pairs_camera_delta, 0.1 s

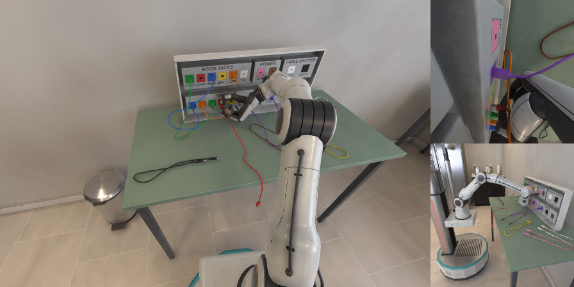R 22 -187 888, -97 -14 22, 3 79 61, 0, tips 21 52 155, 26 79 157, 9 64 89, -14 61 79, -31 59 72. Base. Camera 583, 0 -72 -70

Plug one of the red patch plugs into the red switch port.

position x=+0 y=-1 z=+1 rotation rx=+0.0 ry=-0.1 rz=+0.0 thumb thumb_x=+8 thumb_y=+35 thumb_z=-23 index index_x=+7 index_y=-32 index_z=-24 middle middle_x=+0 middle_y=+0 middle_z=+0 ring ring_x=-1 ring_y=+0 ring_z=+0 little little_x=+1 little_y=+0 little_z=+0 | base forward=+0 left=+0 turn_left=+0.0
